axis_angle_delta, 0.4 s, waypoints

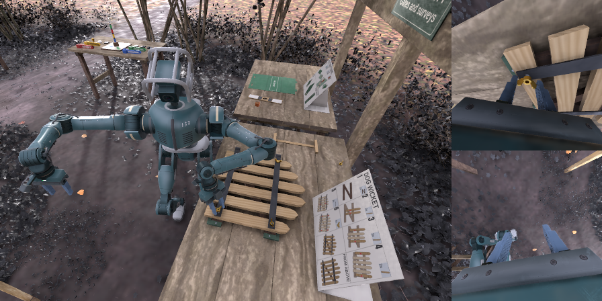R 426 -448 141, 0 0 -100, -1 -100 0, 64. L 464 224 66, 26 26 -93, -70 72 0, 37. Base. Camera 1003 230 922, -73 3 -68, 2 100 2

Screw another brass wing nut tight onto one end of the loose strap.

right position: 0.0 0.0 0.0; rotation: 0.08 0.83 0.55 0.7
left position: 0.0 0.0 -0.4; rotation: 0.12 -0.86 0.50 0.3; gripper: 0.0
